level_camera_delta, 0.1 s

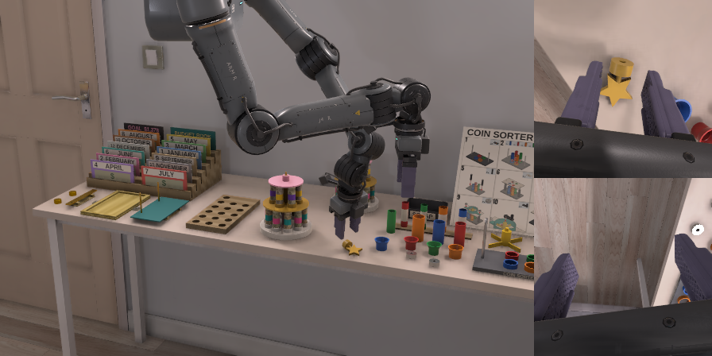R 315 537 1516, 0 100 0, 9 0 100, 94. L 215 760 1773, 1 94 34, 84 -19 51, 40. Base. Camera 824, 0 32 95, 100 1 0

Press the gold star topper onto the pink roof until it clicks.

R500500500 L500522508500500500500
